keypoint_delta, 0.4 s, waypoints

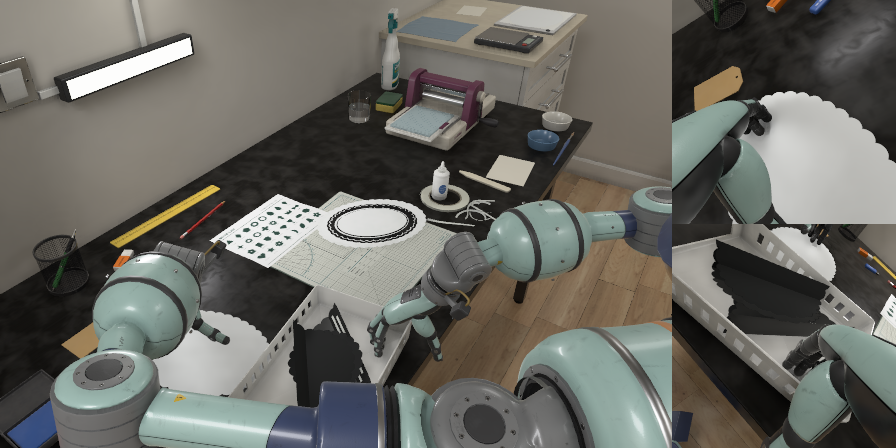R 117 747 650, 13 99 -9, -95 15 28, 88, tips 15 -5 125, 21 98 126, 4 99 125, -12 99 122. L -262 747 679, 32 94 -8, 84 -32 -43, 96, tips 15 36 106, 21 -130 107, 3 -121 112, -12 -131 105. Camera 773, -1 59 81, 100 1 0

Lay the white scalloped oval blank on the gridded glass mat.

R498507502508496495501502499t500500500i500501500m500503501r500500500 L493511499507494497508502493t500500500i500500500m495483494r500500500
